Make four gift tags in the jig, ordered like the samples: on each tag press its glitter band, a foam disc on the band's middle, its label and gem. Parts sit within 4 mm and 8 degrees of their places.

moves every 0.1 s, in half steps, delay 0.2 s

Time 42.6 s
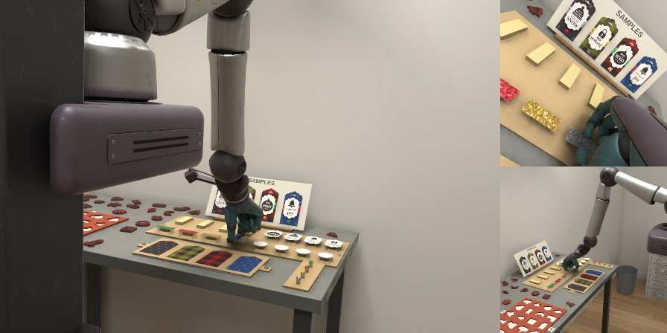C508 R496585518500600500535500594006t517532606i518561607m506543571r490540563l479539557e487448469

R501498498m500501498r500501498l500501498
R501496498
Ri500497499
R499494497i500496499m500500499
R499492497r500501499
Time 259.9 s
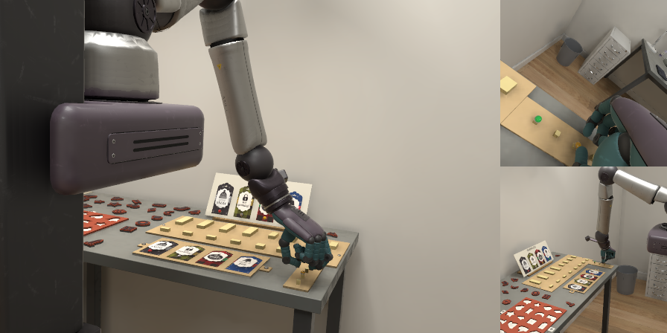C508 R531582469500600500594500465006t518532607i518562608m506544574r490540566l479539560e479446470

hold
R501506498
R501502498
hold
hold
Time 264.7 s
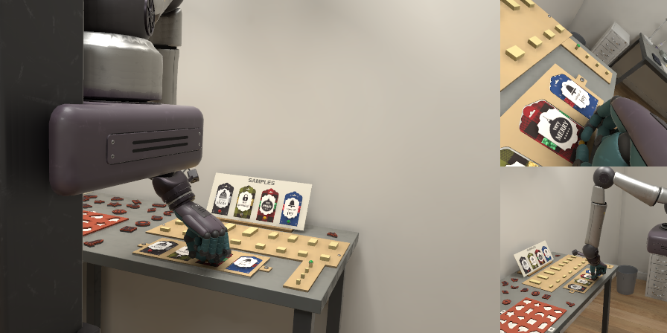C508 R482586481501600500594499465000t517535607i519555608m506544567r490542560l478540554e454448474

Ri500499499m500500501r500500501e499504502
R501502498t500501500i500499500r500500501
Rt500499500i500501500m500500499r500500499
Rt500496501i500503500m500500499r500500499
Rt500494501i499505500
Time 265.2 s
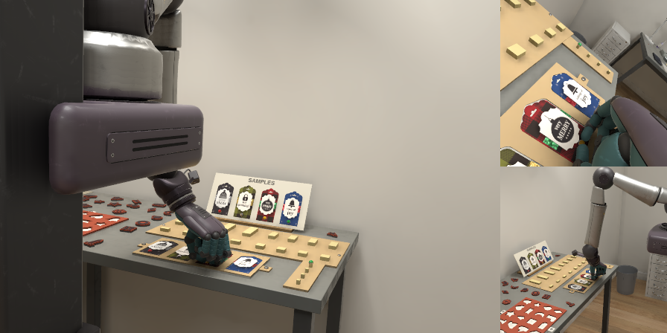C508 R482587481500600500594500465000t517535606i519555608m506544568r490542560l478540554e454448475

Rt500497500
hold
Ri500502500
hold
Ri500502501
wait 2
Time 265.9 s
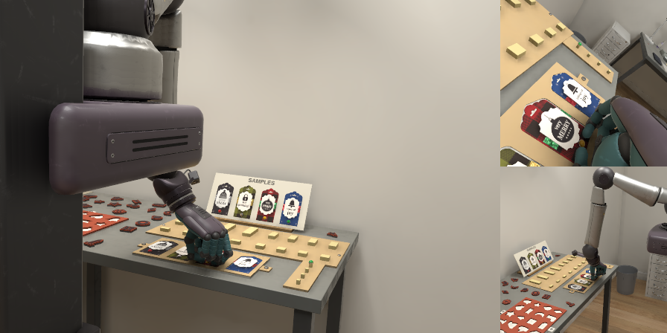C508 R482587481500600500594500465007t517531607i518560608m506544567r490542560l478540554e454448475

R502490496i499501501
R501482498502500501500
R498482499503500503500i499502500m500500501
R493488501503500508500t500501500i500501499m500500504r500499503l500500502
R483494506504500512500m500500506r500498503
R474498511505500515500m500500505r500498503l500500503
R477502510m500500502r500499503
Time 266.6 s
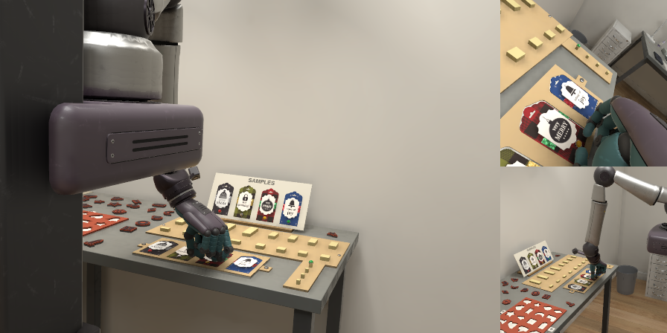C508 R481585481498600501594502465007t517531607i518562608m506543569r490541561l478540555e455446474

R487508505m500500502r500501503
R496514500503500503500r500500502l500500501
R499516497r500501502l501499502
Rr500500501l501500501
R498512499l501499501
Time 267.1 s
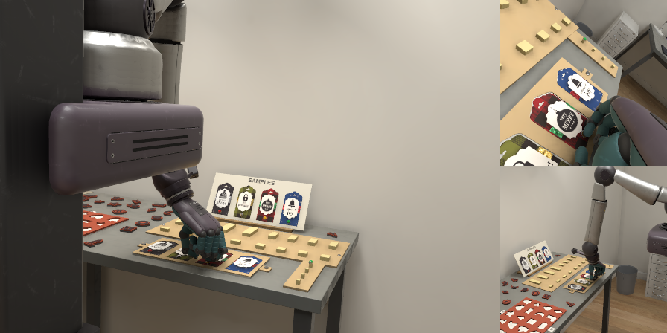C508 R478586483493600503593508465006t517532607i518562606m506543573r490540565l478540558e457445474

Ri499501504
Ri499502504
Ri499502505
Ri499503505
R496502500i499503506
R496492500i499504506
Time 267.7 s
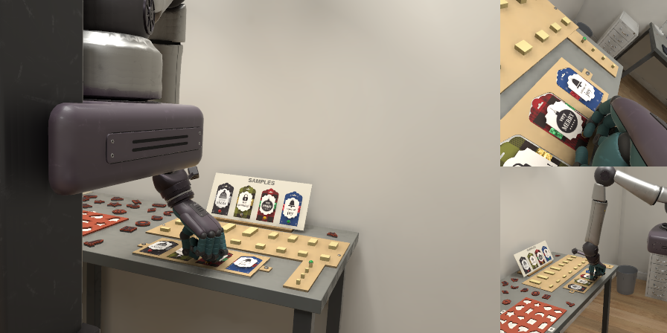C508 R478586483493600503593508465005t517532607i518560605m506543574r490540566l479539559e457446474

R509480499499500502500
R532470500498500499500
R569464500i499502502e536472486
R605464502499500497500i500499498
R631474502500500496500i500498497
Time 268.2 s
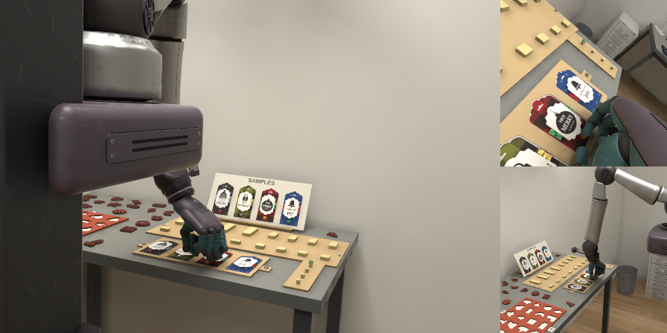C508 R479584483493600503593508465007t517532607i517564611m506543574r490540566l479539559e458443473

R646484503498500495500
R650492503499500493500
R652498504498500495500e577518492
R653504502499500493500i500500499
R652508504
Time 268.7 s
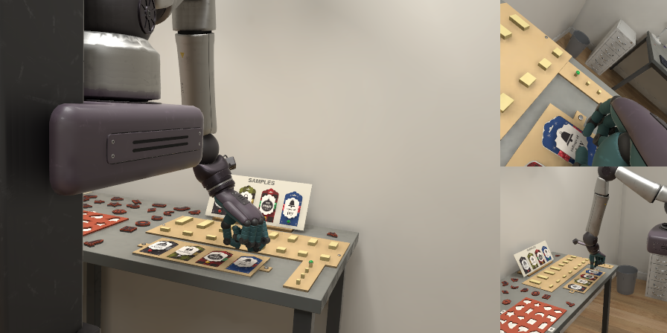C508 R503579484495600502593505465006t517532607i518562609m506543574r490540566l479539559e471441470

R638512500499500493500
R612512500
R578512499
R543506500
hold
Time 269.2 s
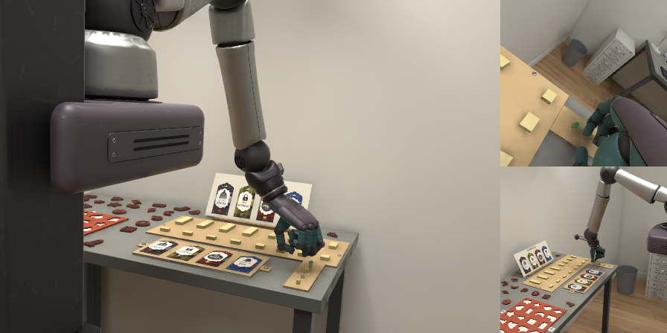C508 R531581485499600500593501465006t517532607i518563608m506543574r490540566l479539559e486446468

hold
hold
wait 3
R498500499
hold
hold
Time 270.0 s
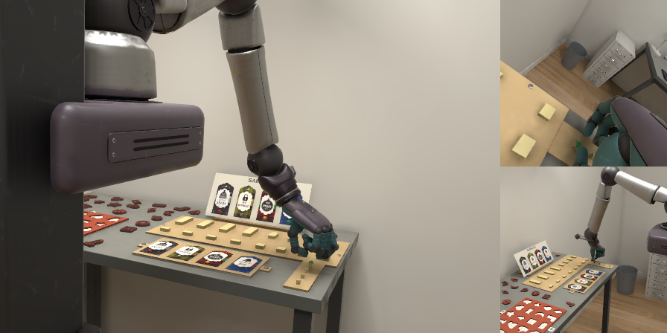C508 R537582485500600500594500465006t517532607i518563608m506543574r490540566l479539559e489448468

R499508497
R501516498498500499500
R501518498
R501516498
R501510498
R499506497
hold
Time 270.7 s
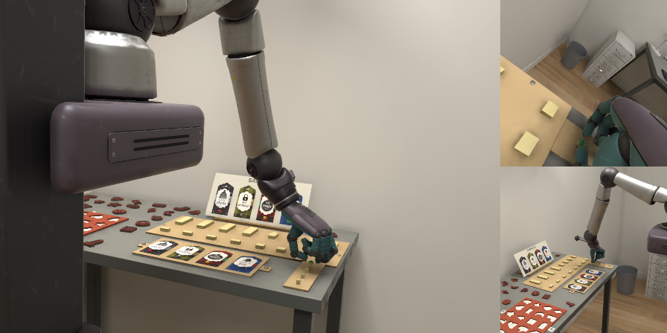C508 R536584485500600500594500465006t517532607i518563608m506543574r490540566l479539559e489450468

hold
R501500498
Rt500505500i500495500
hold
hold
Ri501495500
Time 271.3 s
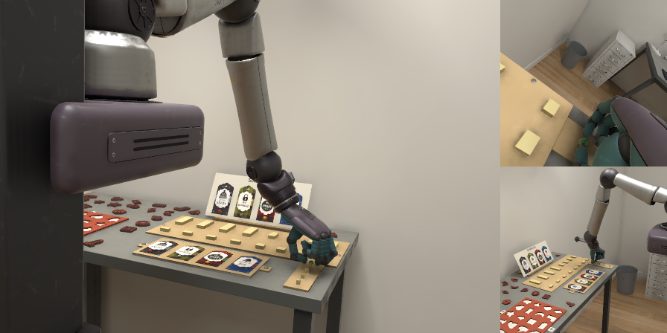C508 R536585485500600499594500465005t517533607i518562608m506543574r490540566l479539559e489451469

Rt500497499i500499499
Rt500499498i500497498m500500499r500500499l500500499
Rt501501498m500500497r500500497l500500497
Ri501496499
Rt501502500m500500497r500500497l501500497
Rt500502500m500500497r500500497l501501498
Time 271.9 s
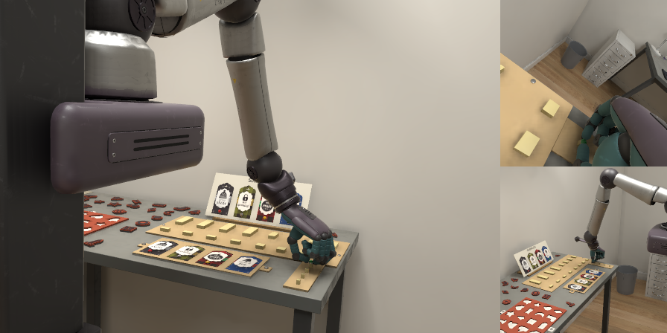C508 R537585485500600499594500465000t518536605i519557607m506543572r490540564l479539558e489451469

Rm500500497r500500497l501501498
Ri500496498m500500497r500500497l500500498
Rm500500497l500500498
R498498499t500502499m500500497r500501498
Rm500501498l500501499
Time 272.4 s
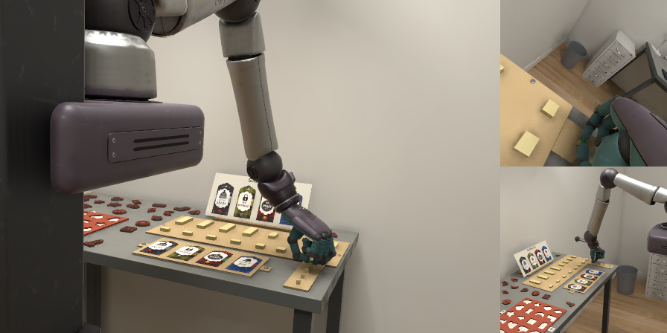C508 R537585485500600499594500465000t518536606i519557608m506543567r491540560l479540554e489451469

Rl500501499
R498496499m500501499r499501499
hold
R499494497i501497498r499501499
Rt500501499i500498499m500500501r500501500l500500501
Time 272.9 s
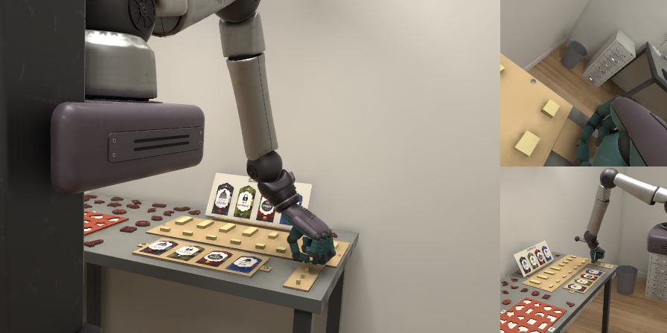C508 R536585485500600500594500465000t518535606i519556608m506545564r490541558l479541552e489451469

R502492496m500499502r500500501
R501490498m500499503r500500502l500499502
R491486494t500502499
R476480490e475480503
R448478483e456474508
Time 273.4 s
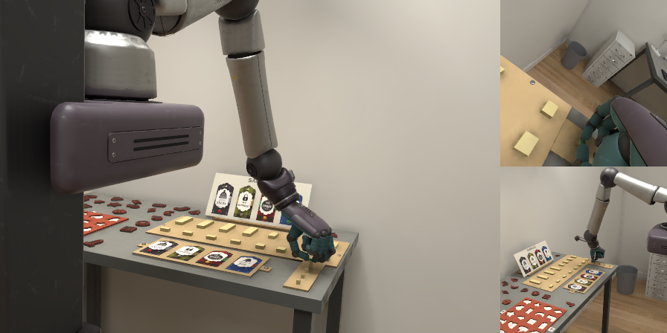C508 R536584485500600500594500465000t518535605i519556608m506544566r490542559l478540554e489450468

R415478476e435468512
R387486469e420472515
R372494463e413480517
R369506462e411492518
R369518462e410508520
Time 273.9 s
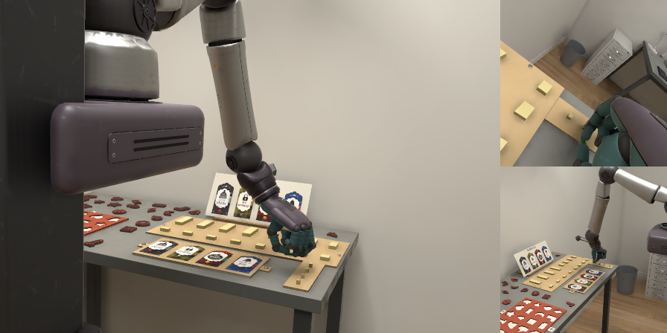C508 R523580482500600500594500465000t518535605i519556608m506544567r490542560l478540554e480445470

R386528467500500500500e423516518
R414530473
R447526481
R474516489
hold
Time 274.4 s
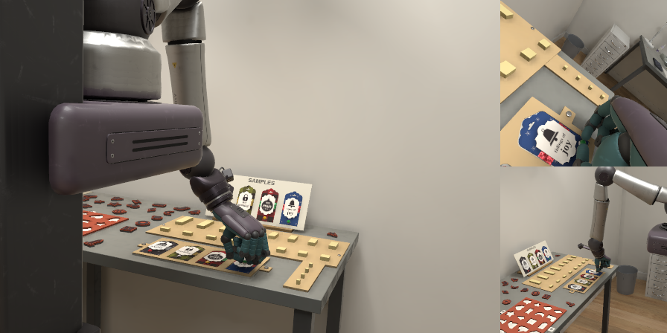C508 R500584476500600500594499465000t518535605i519556608m506544567r490542560l478540554e463445473

hold
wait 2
R502502496
R503506497
R503508497
R503508497t500502500m500500501
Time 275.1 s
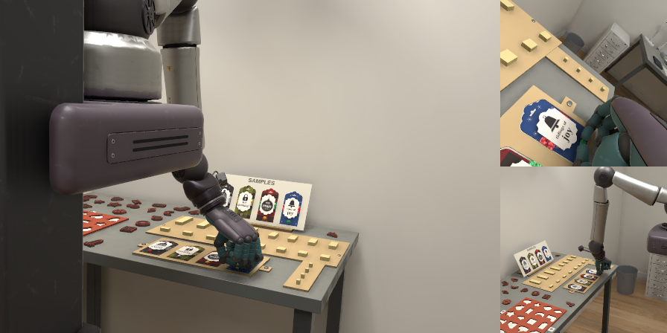C508 R498586475500600500594500465000t518535605i519556608m506544567r490542560l478540554e461447474

Rt500501500i500499500m500500501
Rt500499500i500501500m500500499
Rt500496501i499504500m500500499
R501502498t500496500i499505500
hold
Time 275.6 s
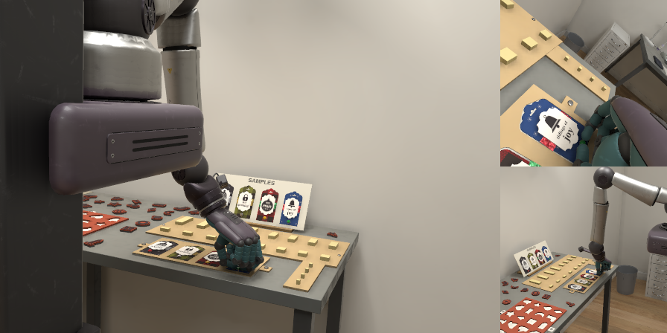C508 R498587475500600500594500465000t518535606i519556607m506543567r490542560l478540554e461448475

hold
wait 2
R501490498i499502502
R499480497
R499478497503500503500t500501500
R494484500503500508500i500501500m500500503r500500502l500500502
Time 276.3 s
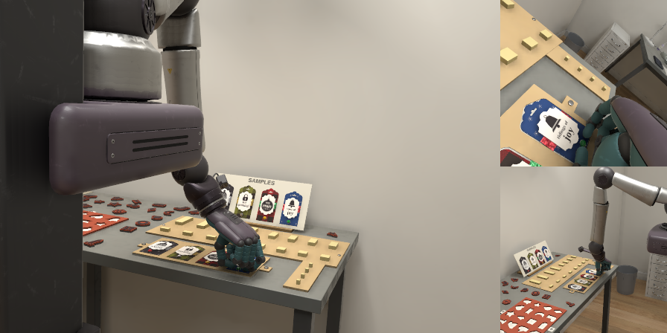C508 R498587475500600500594500465006t517531606i518561608m506543567r490542560l478540554e461449475

R485494505505500513500m500500505
R475498507505500515500m500500506l500500503
R477504508t500500501r500500502
R486508503r500500502
R496514500503500503500m500500502r500500502l501500501
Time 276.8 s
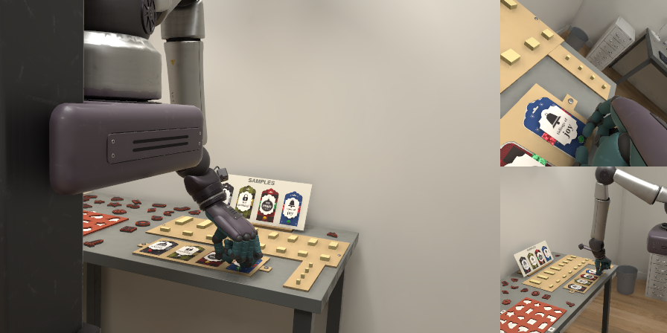C508 R496585476494600502593506465006t517532606i518562608m506543572r490542562l478540557e463444473

R499516497r500500502l501500501
hold
Rr500499501l500499501
Rr500499501
hold
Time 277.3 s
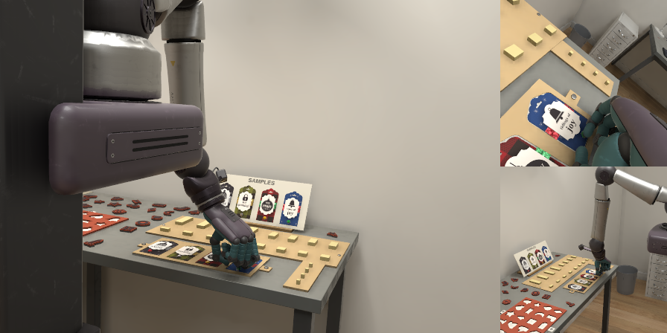C508 R495586476493600503593508465005t517532607i518561605m507543574r490541565l479540559e464445473

Ri499503504
hold
R496502500i499503505
R496492500i499504506
R496474498t499488501i497518505
R497456492t499488500i497520502l501500500
R497432481t499490499i497519499e499434471
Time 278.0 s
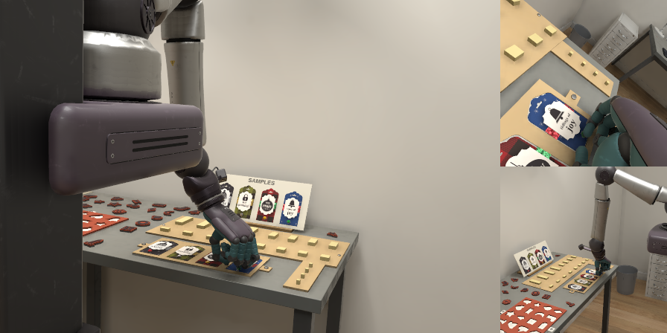C508 R495585476493600503593508465005t517532607i518562607m507543574r490540565l478539559e464445473

R491410468t500496499i500503497e493412458
R485396457i501495498e488400445
R481392447t500499500i501493499
R481400445
R483416452
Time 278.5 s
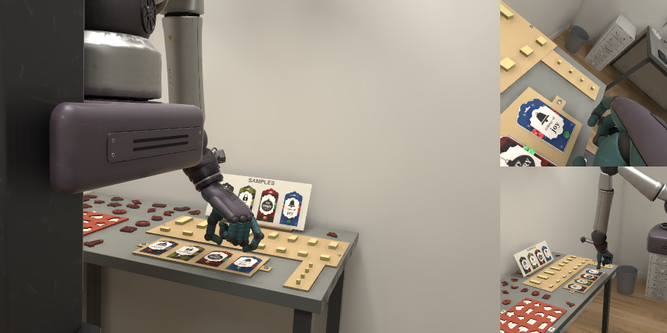C508 R493572473492600504593509465027t517520606i516579608m507543575r490540566l479539559e463432467

R488440465
hold
hold
hold
hold
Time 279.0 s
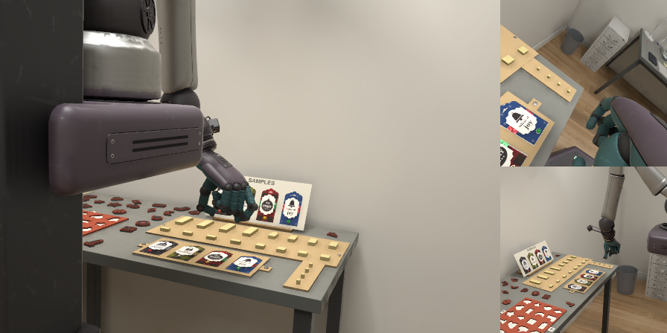C508 R490557465492600504593509465025t517519606i516575608m507543575r490540566l479539559e462417456

hold
hold
hold
R503498497
hold
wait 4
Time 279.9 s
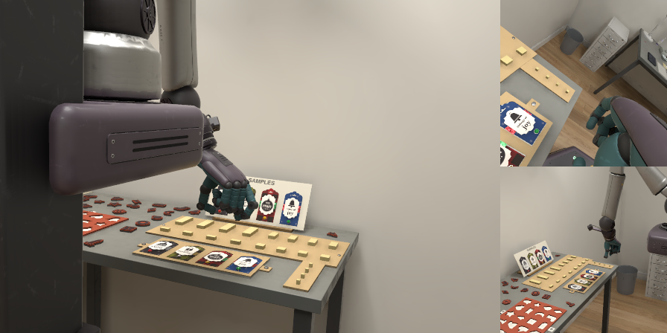C508 R490556465492600503593509465025t517519606i516575608m507543575r490540566l479539559e462416455

hold
hold
hold
hold
hold
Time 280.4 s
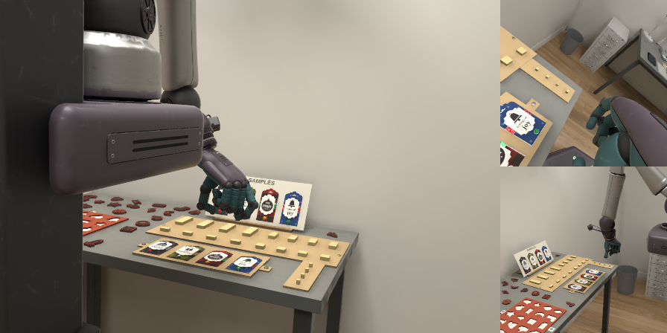C508 R490556465492600503593509465025t517519606i516575608m507543575r490540566l479539559e462416455

hold
hold
hold
hold
hold
